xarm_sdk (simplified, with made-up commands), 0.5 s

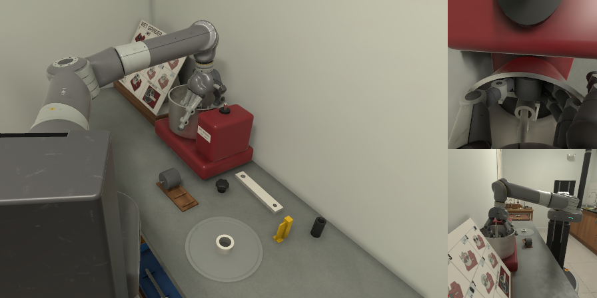R 634 -333 149, 5 -12 -99, -43 89 -13, 61, tips 0 -28 174, 30 122 158, 0 56 179, -30 47 178. Base. Camera -336 -137 691, 79 -23 -57, -20 -97 12
arm.set_servo_cartesian([634.4, -333.5, 148.6, -172.5, -0.3, -154.1])
arm.set_gripper_position(339)
arm.move_thumb(0.0, -28.1, 174.1)
arm.move_index(30.3, 121.9, 158.4)
arm.move_middle(0.0, 56.0, 179.5)
arm.move_ring(-30.3, 47.5, 177.9)
base.move(0.0, 0.0, 0.0)

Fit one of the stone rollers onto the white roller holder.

arm.set_servo_cartesian([631.8, -333.4, 197.1, -172.7, 0.0, -153.8])
arm.set_gripper_position(291)
arm.move_thumb(0.0, -31.5, 176.1)
arm.move_index(30.3, 78.5, 178.0)
arm.move_middle(0.0, 43.7, 177.6)
arm.move_ring(-30.3, 46.9, 178.9)
base.move(-0.1, 0.0, 0.0)
